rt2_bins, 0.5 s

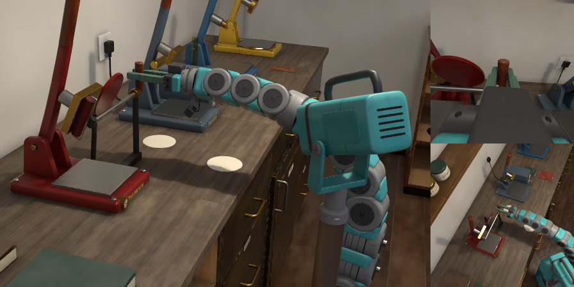R 531 360 1048, 72 70 0, 70 -72 0, 21. Camera -856 856 1485, 81 -43 -39, -46 -89 4

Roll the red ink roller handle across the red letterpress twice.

0 138 118 128 128 128 128 255
